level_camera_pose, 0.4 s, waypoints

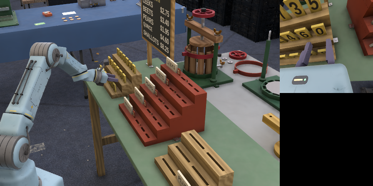R -149 794 1596, 86 38 34, 36 0 -93, 40. Base. Camera 893, -1 48 88, 100 3 0
R463698649586538534536500407040 B500500500

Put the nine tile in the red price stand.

R462710649587536535537500407040
